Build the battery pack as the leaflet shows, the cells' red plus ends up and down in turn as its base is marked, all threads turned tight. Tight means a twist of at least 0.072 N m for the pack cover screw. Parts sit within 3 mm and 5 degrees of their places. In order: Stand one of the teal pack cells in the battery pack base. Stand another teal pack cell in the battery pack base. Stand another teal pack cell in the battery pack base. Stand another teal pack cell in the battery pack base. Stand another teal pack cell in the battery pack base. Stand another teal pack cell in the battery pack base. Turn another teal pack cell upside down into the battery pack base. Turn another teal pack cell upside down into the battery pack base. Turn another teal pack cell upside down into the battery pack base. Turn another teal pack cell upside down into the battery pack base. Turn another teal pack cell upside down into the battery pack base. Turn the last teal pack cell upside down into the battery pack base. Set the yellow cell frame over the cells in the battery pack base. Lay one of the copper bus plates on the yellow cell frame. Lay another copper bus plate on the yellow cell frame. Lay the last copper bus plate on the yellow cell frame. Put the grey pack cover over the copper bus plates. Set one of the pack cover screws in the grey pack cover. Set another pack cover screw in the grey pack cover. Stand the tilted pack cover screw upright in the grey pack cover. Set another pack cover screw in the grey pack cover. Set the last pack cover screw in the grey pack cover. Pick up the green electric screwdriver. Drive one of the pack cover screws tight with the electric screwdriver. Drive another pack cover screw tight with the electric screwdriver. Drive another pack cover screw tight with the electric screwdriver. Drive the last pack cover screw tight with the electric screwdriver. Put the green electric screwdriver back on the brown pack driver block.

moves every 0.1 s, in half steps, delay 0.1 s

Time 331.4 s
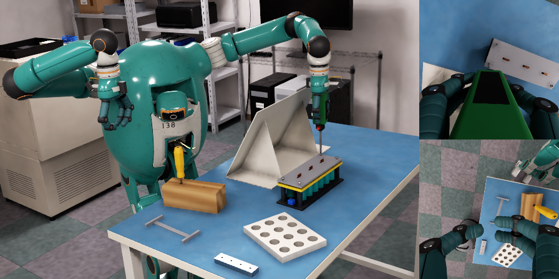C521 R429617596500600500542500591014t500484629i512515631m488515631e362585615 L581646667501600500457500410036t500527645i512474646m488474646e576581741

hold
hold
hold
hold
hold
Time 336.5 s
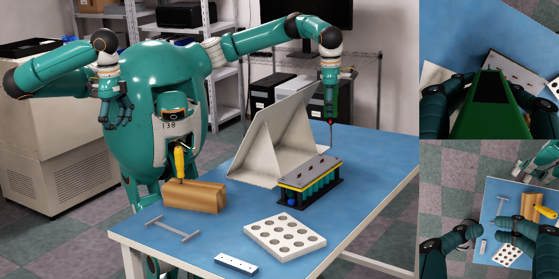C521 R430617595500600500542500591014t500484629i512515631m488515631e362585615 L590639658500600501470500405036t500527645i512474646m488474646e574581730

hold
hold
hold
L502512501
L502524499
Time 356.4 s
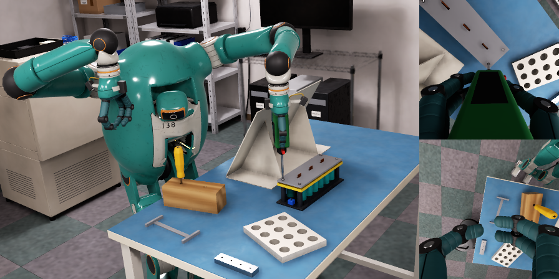C521 R430617596500600500542500591014t500484629i512515631m488515631e362585615 L543647625501600500500500400036t500527645i512473646m488474646e558583698

L502508501500490500500
L502502501500488500500
L500498500500486500500
L500492500
L500486500500498500500
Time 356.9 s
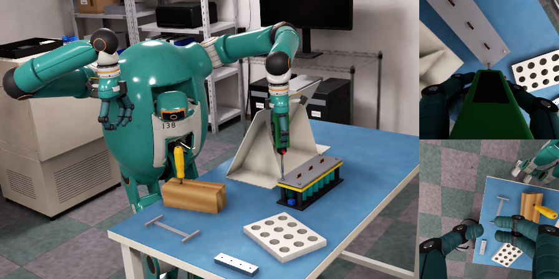C521 R430617596500600500542500591014t500484629i512515631m488515631e362585615 L543647625501600500510500401036t500527645i512474646m488474646e558583698

L500488500
hold
hold
hold
hold
L496480501
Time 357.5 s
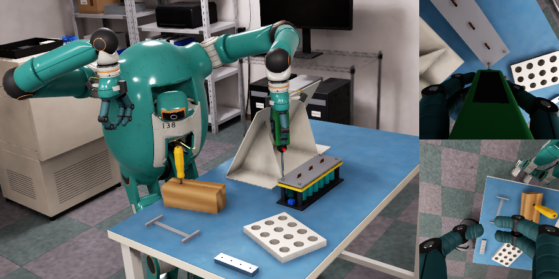C521 R430616596500600500542500591014t500484629i512515631m488515631e362585615 L544645625501600500511500401036t500527645i512474646m488474646e557582699

L487462500500502500500e490476499
L454466501500512500500e485474496
L417484505500522500500e481482486
L398498506502526501500e479490479
L394498505500528500500e474490476
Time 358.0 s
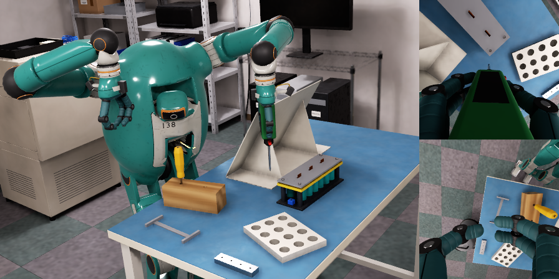C521 R430617596500600500542500591014t500484629i512515631m488515631e362585615 L528639626501600500497500400036t500527645i512474646m488474646e553576696

L396502505500528500500e469494472
L396498505500528500500e463492470
L396502505502528501500e460496467
L394502505501528502500e456498464
L396502505499528502500
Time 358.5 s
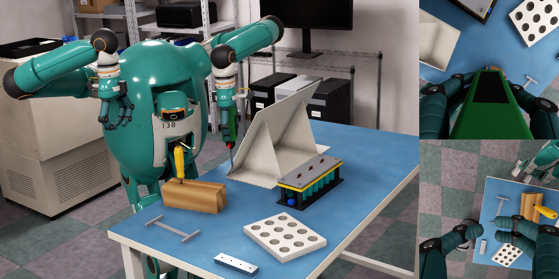C521 R430617596500600500542500591014t500484629i512515631m488515631e362585615 L500639627501600500471500404036t500527645i512474646m488474646e543575688

L403506505500526500500
L430514503500518500500
L458522502499512502500
L483518501
hold
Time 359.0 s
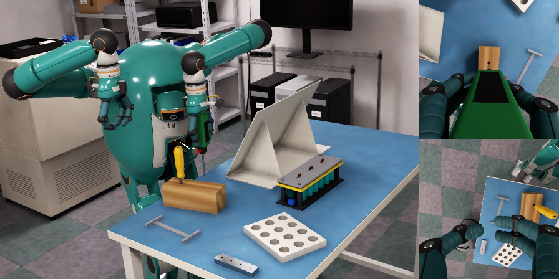C521 R430617596500600500542500591014t500484629i512515631m488515631e362585615 L483643628500600500457500410036t500527645i512474646m488474646e535576682

L500498500500500500500
hold
L500500500
L502508501
L503518503
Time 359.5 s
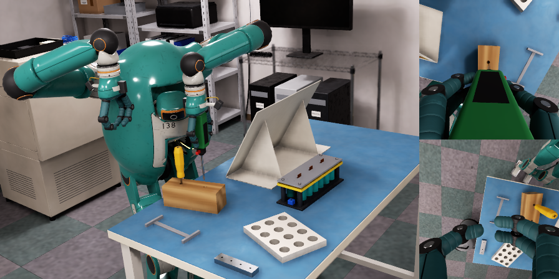C521 R430617596500600500542500591014t500484629i512515631m488515631e362585615 L483644628500600500456500410036t500527645i512474646m488474646e535577682

L503522503
L504518501
L502516501
L500514500
L498514499
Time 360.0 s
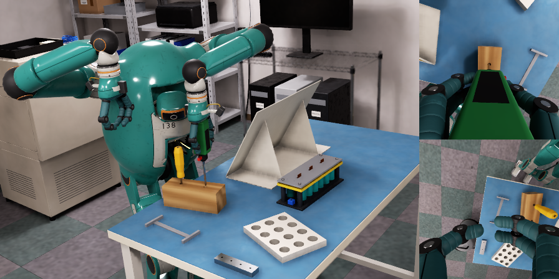C521 R430617596500600500542500591014t500484629i512515631m488515631e362585615 L484649629500600500456500410036t500527645i512474646m488474646e536579681

L500512500
hold
hold
L500498500
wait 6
L500512500
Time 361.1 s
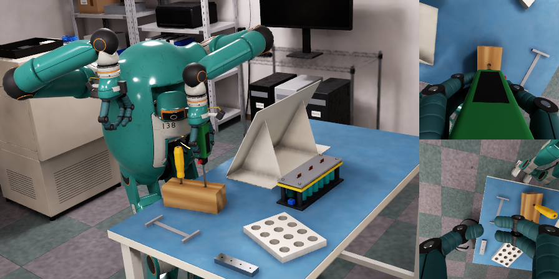C521 R430617596500600500542500591014t500484629i512515631m488515631e362585615 L484651629500600500456500410036t500527645i512474646m488474646e536581681

L500528500
L502542501
L502560501
L504572501
L501558496
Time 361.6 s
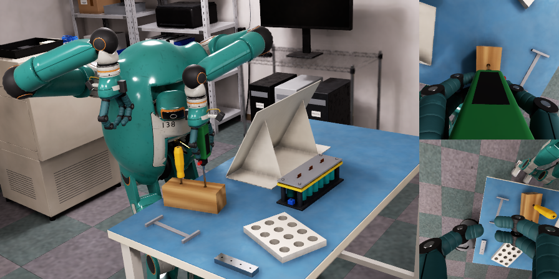C521 R429616596500600500542500591014t500484629i512515631m488515631e362585615 L483656629500600500457500410036t500527645i512474646m488474646e535583680

L500516500
L499510504t500482494i500514496m500514496
L500508500t500494498i500505499m500505499
Lt500501500i500499500m500499500
Lt500502500i500498500m500498500
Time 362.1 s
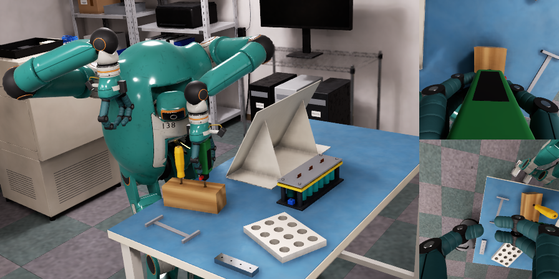C521 R430617596500600500542500591014t500484629i512515631m488515631e362585615 L484665629500600500457500410038t500528645i512473647m488473646e536588679

Lt500503500i500497500m500497500
Lt500503500i500496500m500496500
Lt500506500i500494500m500494500
hold
hold
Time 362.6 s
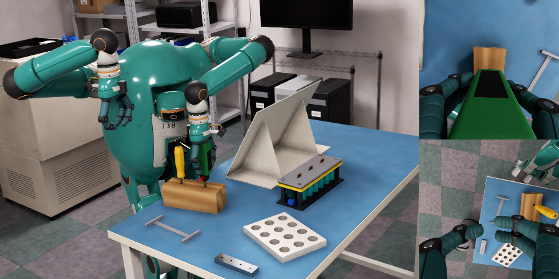C521 R430617596500600500542500591014t500484629i512515631m488515631e362585615 L484665629500600500456500410049t500534645i512467647m488467646e536588679

hold
L499498502
L499486502
L500470500
L500456500
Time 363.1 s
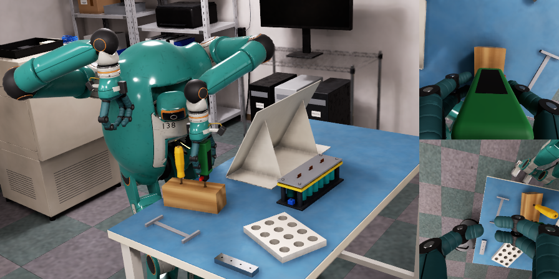C521 R430617596500600500542500591014t500484629i512515631m488515631e362585615 L484663629500600500456500410053t500536645i512465647m488466646e536587679

L500444500
L500426500
L499410502t500504500i500496500m500496500
L501404504t500513500i500487500m500487500e495444517
L502408515t500520500i500480500m500479500
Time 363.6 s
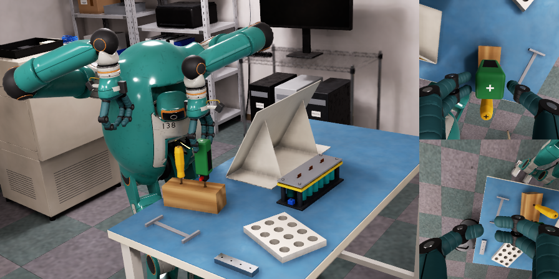C521 R430617596500600500542500591014t500484629i512515631m488515631e362585615 L484643629500600499456500410057t500538645i512463647m488464646e536578682

L504424543t500519500i500481500m500481500
L508444567
L509464563
L505478545
L503490524
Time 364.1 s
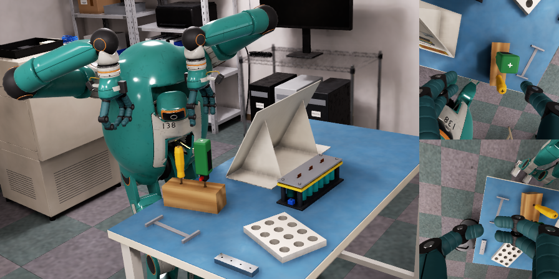C521 R430617596500600500542500591014t500484629i512515631m488515631e362585615 L485626643500600499456499410099t500559646i512442647m488443647e542566692

hold
hold
hold
hold
hold
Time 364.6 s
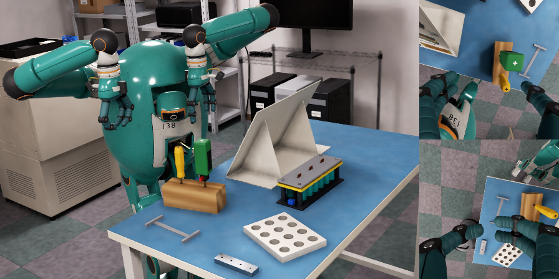C521 R430617596500600500542500591014t500484629i512515631m488515631e362585615 L486626644500600500456500410100t500559645i512442647m488443647e542565692

hold
hold
hold
hold
hold
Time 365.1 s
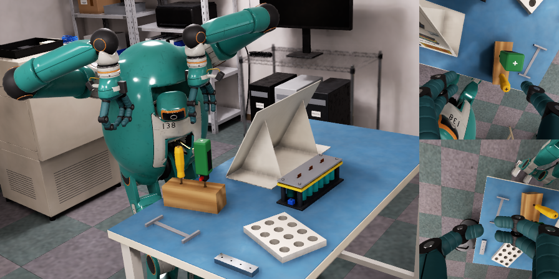C521 R430617596500600500542500591014t500484629i512515631m488515631e362585615 L486626644500600500456500410100t500559645i512442647m488443647e542565692

done
